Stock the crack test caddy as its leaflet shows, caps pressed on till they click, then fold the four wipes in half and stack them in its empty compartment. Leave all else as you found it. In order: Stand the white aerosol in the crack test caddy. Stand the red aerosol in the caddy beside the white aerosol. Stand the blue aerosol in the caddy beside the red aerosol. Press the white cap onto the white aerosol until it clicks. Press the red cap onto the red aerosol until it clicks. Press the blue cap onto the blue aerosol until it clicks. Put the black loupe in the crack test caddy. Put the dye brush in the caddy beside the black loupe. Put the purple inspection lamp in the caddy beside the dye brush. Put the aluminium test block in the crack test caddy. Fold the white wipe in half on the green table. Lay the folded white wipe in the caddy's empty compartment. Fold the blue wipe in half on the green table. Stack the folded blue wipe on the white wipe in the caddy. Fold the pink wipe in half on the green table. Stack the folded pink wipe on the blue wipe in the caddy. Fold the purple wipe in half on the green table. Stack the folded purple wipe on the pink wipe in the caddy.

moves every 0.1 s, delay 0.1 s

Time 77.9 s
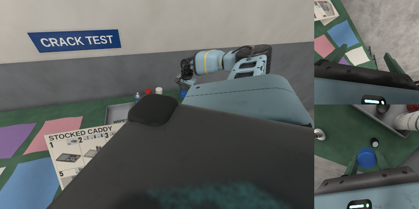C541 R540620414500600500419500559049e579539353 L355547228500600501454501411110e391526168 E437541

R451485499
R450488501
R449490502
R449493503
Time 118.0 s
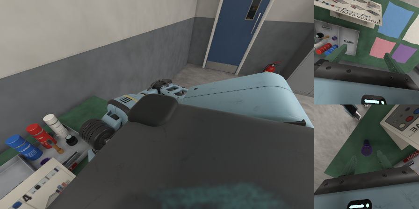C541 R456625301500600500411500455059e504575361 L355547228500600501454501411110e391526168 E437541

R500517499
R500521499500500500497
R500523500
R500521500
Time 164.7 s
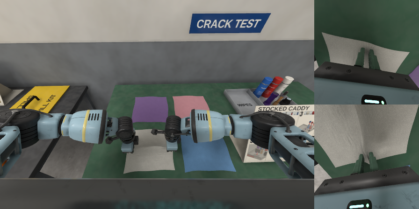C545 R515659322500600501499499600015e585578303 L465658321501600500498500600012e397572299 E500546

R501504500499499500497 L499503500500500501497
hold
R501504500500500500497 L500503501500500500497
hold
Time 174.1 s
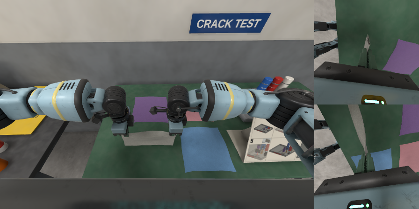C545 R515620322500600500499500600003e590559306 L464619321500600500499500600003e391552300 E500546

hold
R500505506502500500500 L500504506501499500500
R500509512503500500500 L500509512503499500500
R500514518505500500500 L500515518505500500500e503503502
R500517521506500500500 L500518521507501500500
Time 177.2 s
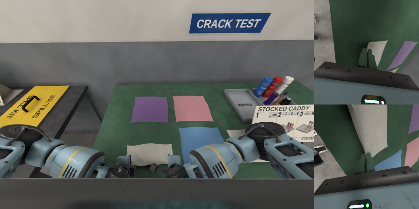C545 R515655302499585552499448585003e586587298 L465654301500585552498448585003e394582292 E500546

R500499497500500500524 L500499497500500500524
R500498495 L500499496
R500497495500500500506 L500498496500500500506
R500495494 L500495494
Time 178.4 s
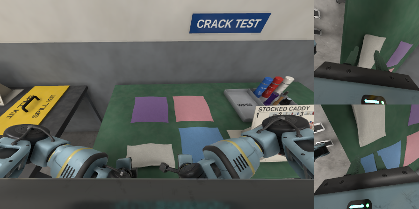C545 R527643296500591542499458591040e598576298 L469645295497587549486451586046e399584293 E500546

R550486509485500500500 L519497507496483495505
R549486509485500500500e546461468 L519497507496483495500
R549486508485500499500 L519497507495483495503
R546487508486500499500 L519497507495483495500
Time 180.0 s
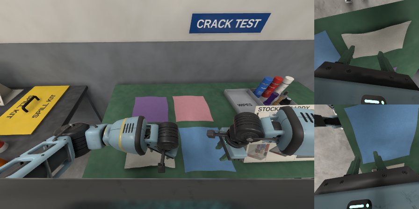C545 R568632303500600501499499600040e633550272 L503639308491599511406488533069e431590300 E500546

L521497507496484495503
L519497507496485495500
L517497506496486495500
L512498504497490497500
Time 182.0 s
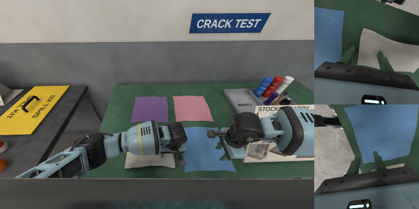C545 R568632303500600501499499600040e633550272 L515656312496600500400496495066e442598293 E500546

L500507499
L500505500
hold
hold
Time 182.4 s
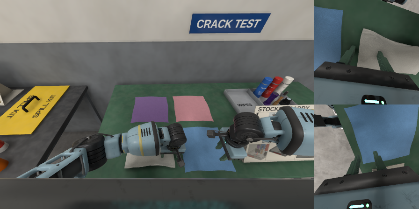C545 R568632304500600501499499600040e633550272 L515658312497600500400497495065e442599293 E500546

hold
L500503500500500500500
L500503500500500499497
hold
L500502500500500501497
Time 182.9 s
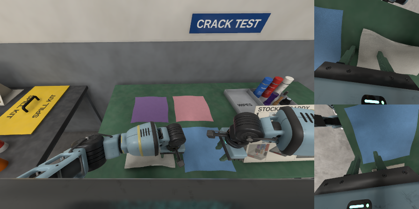C545 R568632303500600500499500600040e633550272 L515658312499600500400499495063e441599293 E500546

hold
L500502500500500500497
hold
L499502500500500500497
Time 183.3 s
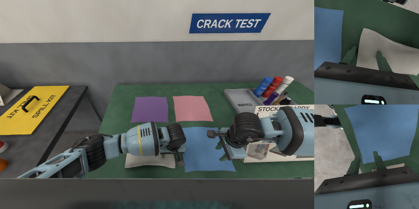C545 R568632303500600501499499600040e633550272 L515658312498600500400498495058e441599293 E500546

hold
L500502500500500500497
hold
L500502500500500500497
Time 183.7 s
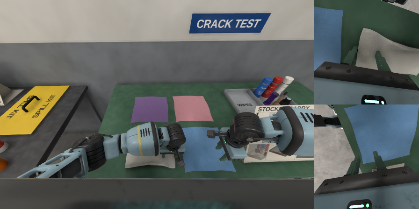C545 R568632303500600501499499600040e633550272 L515658312498600500400498495053e441599293 E500546

hold
L500502500500500500497
hold
L500502500500500500497
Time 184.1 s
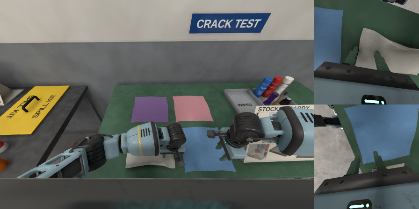C545 R568632303500600501499499600040e633550272 L515658312498600500400498495049e442599293 E500546

hold
L500502500500500499497
hold
L500502500500500500497
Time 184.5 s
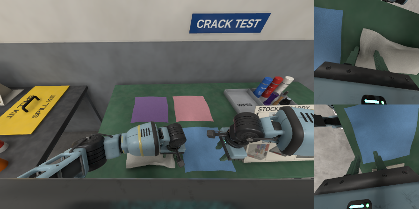C545 R568632303500600501499499600040e633550272 L515658312498600500400498495044e441599293 E500546

hold
L501502500500500499497
hold
L500502500500500499497
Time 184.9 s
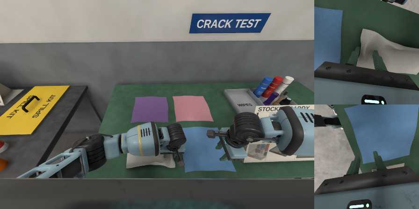C545 R568632303500600501499499600040e633550272 L515658312498600500400498495040e442599293 E500546

hold
L501503500500500500497
hold
L501502500500500499497
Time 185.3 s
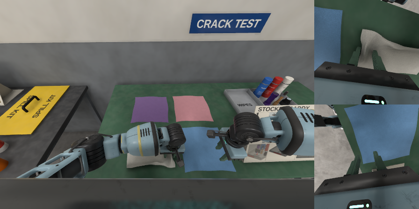C545 R568632303500600501499499600040e633550272 L515658312498600500400498495035e442599293 E500546

hold
L500503500500500499497
hold
L500503500500499500497
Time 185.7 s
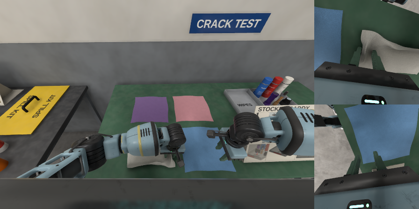C545 R568632303500600501499499600040e633550272 L515658312498600500400498495031e441599293 E500546

hold
L500503500500500499497
hold
L499503500500500500497
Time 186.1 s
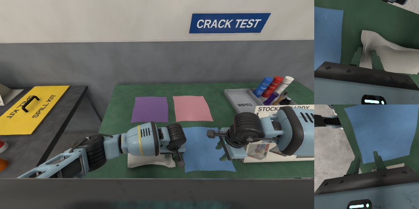C545 R568632303500600501499499600040e633550272 L515658312498600500400498495028e441599293 E500546

hold
L499503500500500500497
hold
L499503500500500500497
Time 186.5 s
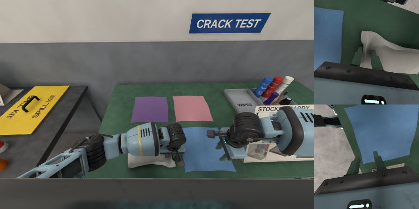C545 R568632303500600501499499600040e633550272 L515658312498600500400498495026e441599293 E500546

hold
L498503500500500500497
hold
L498503500500499500497
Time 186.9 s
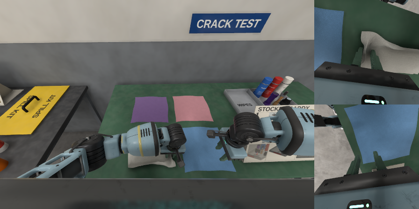C545 R568632303500600501499499600040e633550272 L516658312498600500400498495024e441599293 E500546

hold
L498503501500500500497
hold
L498503501500500501497
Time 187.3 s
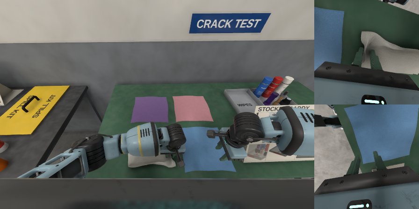C545 R568632303500600501499499600040e633550272 L516658312499600500400499495022e441599293 E500546

hold
L498503500500500500497
hold
L498503501500499500497
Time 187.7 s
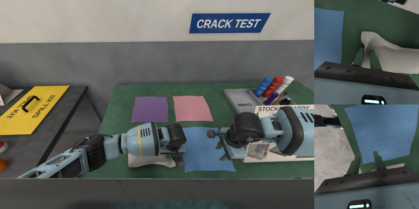C545 R568632303500600501499499600040e633550272 L516658312499600500400499495020e441599293 E500546

hold
L498503500500500501497
hold
L498503501500500500497
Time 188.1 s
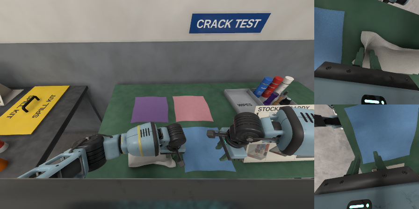C545 R568632303500600501499499600040e633550272 L516658312499600500400499495018e441599293 E500546

hold
L497503501500500501497
hold
L497503501500500501497
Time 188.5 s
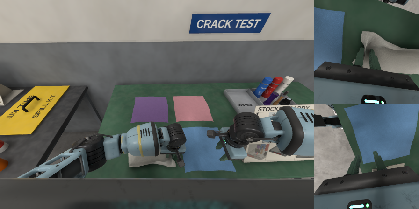C545 R568632303500600501499499600040e633550272 L516658312499600500400499495017e442599293 E500546

hold
L497503501500499500497
L497503501500499500490
hold
L496504501500500501495
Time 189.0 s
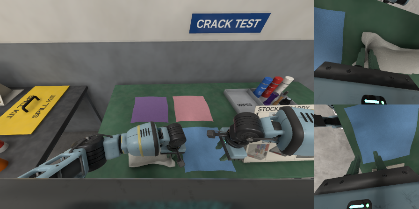C545 R568632303500600501499499600040e633550272 L516657312499600500400499495010e441599293 E500546

L496504501500500501495
hold
hold
L494500502
L492495502
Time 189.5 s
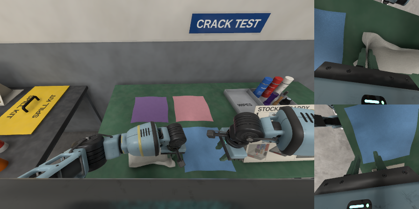C545 R568632303500600501499499600040e633550272 L516657311499600499400499495008e441599293 E500546

L492490502
L493486502501500500500
L494483501
L495483500500500499500
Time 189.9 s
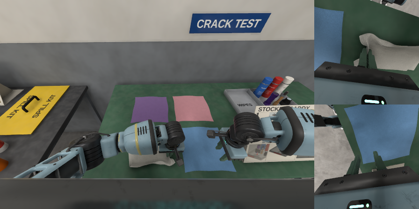C545 R568632303500600501499499600040e633550272 L514653312499600500400499495003e439598293 E500546

L496486500
L496489500e495495505
L498493500e497495504
hold
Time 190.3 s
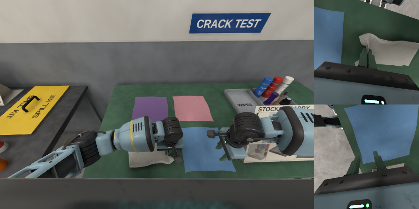C545 R568632303500600501499499600040e633550272 L512647312500600500400500495003e436596295 E500546

L500500500
hold
hold
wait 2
L497493501500502500500
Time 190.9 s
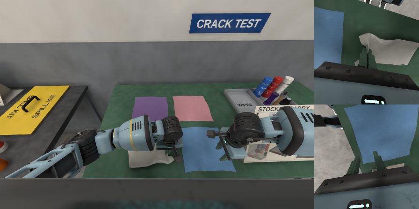C545 R568632303500600501499499600040e633550272 L512646312500600500400500495003e436596295 E500546

L493485502500504500500
L488475504500507500500
R500500500 L485468505499509500500
L483464506500511500500e482473516
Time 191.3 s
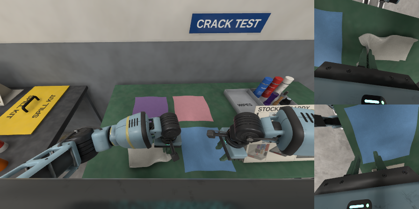C545 R568632303500600501499499600040e633550272 L509640312500600500400500501003e433594297 E500546

L483464505500511500500e480462521
L483463505499511500500e481461519
L483463506499511500500e482463515
L483463506500511500500e483463512
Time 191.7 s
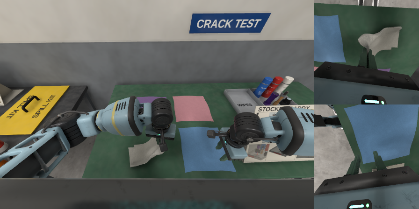C545 R568632303500600500499500600040e633550272 L501624314501600500402501518003e425580304 E500546

L483463505500511500500e484467508
L483463505499511501500e484465506
L482463506499511501500e484465504
L483464506500511500500e484468502
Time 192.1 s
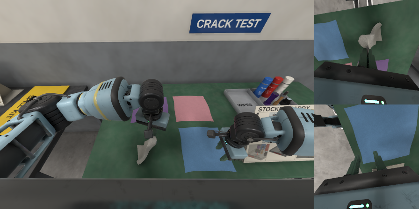C545 R568631303500600501499499600040e633550272 L494608317500600500406500534003e417564309 E500546

L484467505500510500500e485467501
L488473504499507500500e489474500
L492481503499505500500e493485499
L496491502500503500500
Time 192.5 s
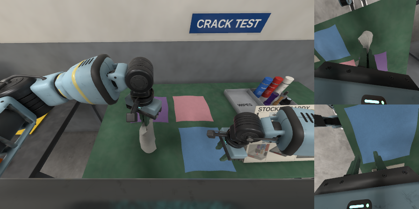C545 R568632303500600501499499600040e633550272 L487594319500600500412500547003e411551309 E500546

hold
hold
hold
hold
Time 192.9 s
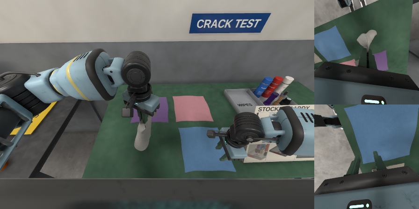C545 R568632303500600501499499600040e633550272 L486591320500600500413500549003e410549309 E500546

hold
hold
hold
hold
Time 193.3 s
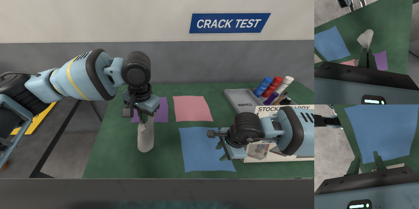C545 R568632303500600501499499600040e633550272 L486591320500600500413500549003e410550309 E500546

hold
hold
hold
L493499500
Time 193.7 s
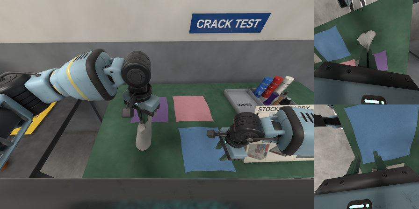C545 R568632303500600501499499600040e633550272 L486591320500600500413500549003e410550309 E500546

L485498501
L474497502
L464496503500499500500
L456495503
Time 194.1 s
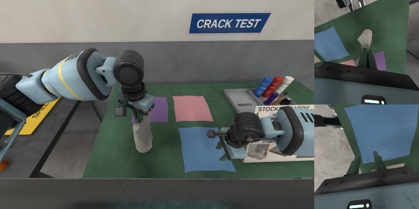C545 R568632303500600501499499600040e633550272 L480591320500600500413500549003e404549307 E500546

L452495503499499500500
L450495503
L450494503500499501500
L449494503500499501500
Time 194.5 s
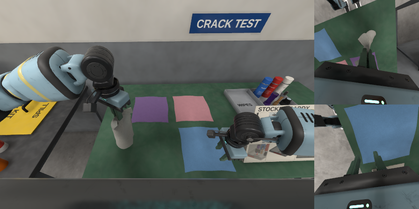C545 R568632303500600501499499600040e633550272 L460588322501600500412501548003e387549298 E500546

L450495504500499500500
L450495504500499500500e469494468
L450494504e472493468
L450494504500499500500
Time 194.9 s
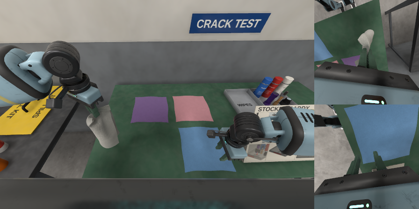C545 R568632303500600501499499600040e633550272 L438586323501600500412501547003e373548284 E500546

L450495503499498500500
L450494503
L450494503500499501500
L450495503500499501500
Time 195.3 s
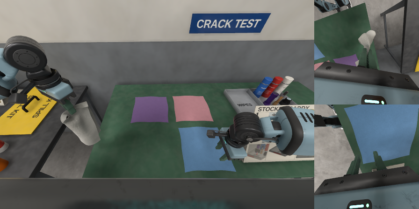C545 R568632304500600501499499600040e633550272 L416584325501600500411501545003e363547271 E500546

L450494504
L450494504500499500500
L450495504
L455496503500499501500
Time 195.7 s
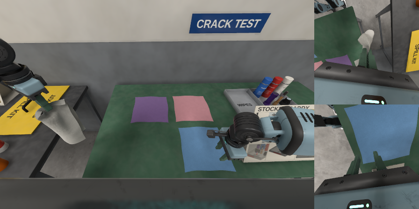C545 R568632304500600501499499600040e633550272 L394581327501600500410501544003e358546261 E500546

L462496502500499501500
L472497502
L482498502
L491499501
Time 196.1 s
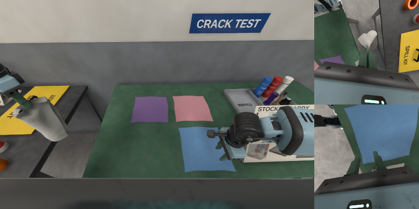C545 R568632304500600501499499600040e633550272 L377580328500600500410500543003e356545256 E500546

hold
hold
hold
hold
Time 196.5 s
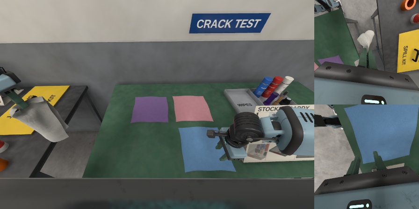C545 R568632304500600501499499600040e633550272 L375579328500600500410500543003e356545256 E500546

B500498497
B501494493
B502489488
B503484484
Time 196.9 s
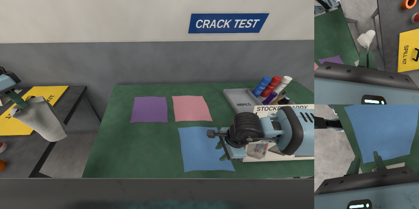C545 R568632304500600501499499600040e634550272 L375579328500600500410500543003e357545256 E500546

B503480480
B504477476
B504474472
B504471469
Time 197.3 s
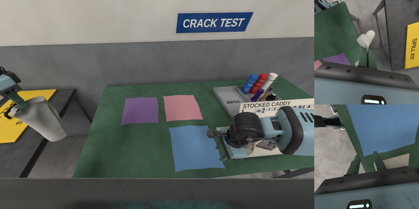C545 R568632304500600501499499600040e635550271 L375579328500600500410500543003e358545258 E500546

B505468466
B505466463
B505464461
B505463461
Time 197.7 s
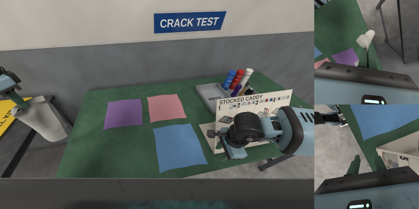C545 R568632304500600501499499600040e633550272 L375579328500600500410500543003e356545256 E500546

B505462460
B505462459
B506462459
B506463461
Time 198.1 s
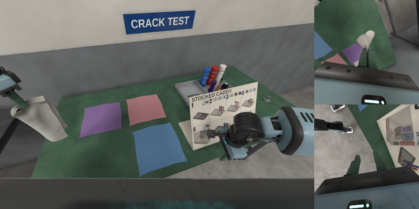C545 R568632304500600501499499600040e633550272 L375579328500600500410500543003e356545256 E500546

B505464462
B505465463
B505468466
B504471469
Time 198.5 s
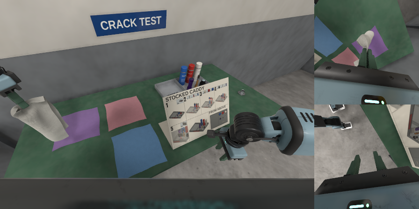C545 R568632304500600501499499600040e633550272 L375579328500600500410500543003e356545256 E500546

B504474472
B504477475
B503480479
B502484483
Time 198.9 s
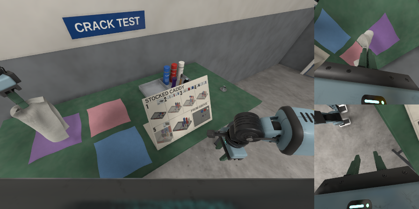C545 R568632304500600501499499600040e633550272 L375579328500600500410500543003e356545256 E500546

B502489488
B501493493
B501497497
B504497494
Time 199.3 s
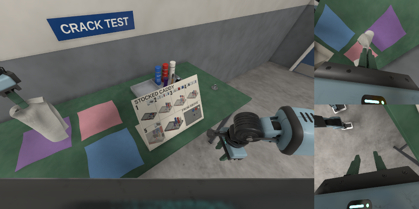C545 R567632304500600501499499600040e633550272 L375579328500600500410500543003e356545256 E500546

B511492486
B518485476
B526479466
B532473458
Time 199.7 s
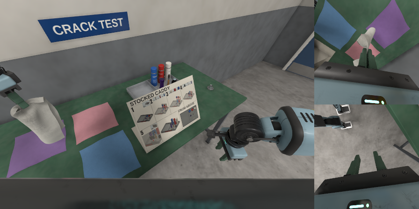C545 R568631304500600501499499600040e634550273 L375579328500600500410500543003e357545257 E500546

B537469451
B540466446
B542463442
B544462440
